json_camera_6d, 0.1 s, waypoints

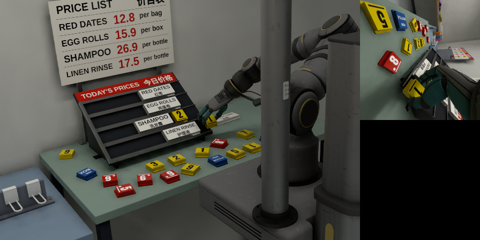R 97 -1 1467, -25 62 74, -84 24 -48, 35, tips 12 15 104, 18 63 105, 3 63 105. Base. Camera 574, -7 -94 -34
{"arm": {"position": [0.097, -0.001, 1.467], "rotation": [0.477, 0.747, -0.463, -0.843, 0.240, -0.481], "gripper": 0.035, "thumb": [0.012, 0.015, 0.104], "index": [0.018, 0.063, 0.105], "middle": [0.003, 0.063, 0.105]}, "base": [0.000, 0.000, 0.000]}

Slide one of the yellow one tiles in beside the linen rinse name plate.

{"arm": {"position": [0.093, 0.005, 1.474], "rotation": [0.472, 0.748, -0.467, -0.846, 0.235, -0.479], "gripper": 0.020, "thumb": [0.014, 0.030, 0.101], "index": [0.017, 0.052, 0.103], "middle": [0.003, 0.056, 0.104]}, "base": [0.000, 0.001, 0.000]}
